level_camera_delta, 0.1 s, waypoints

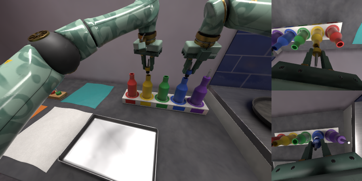R 244 160 394, 2 96 27, 100 0 -7, 27. L 61 158 434, 13 97 23, -87 0 50, 27. Base. Camera 1234, 0 57 82, 100 0 0

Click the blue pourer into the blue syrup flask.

R500502504500500500473 L504503500500499500474 B500500500
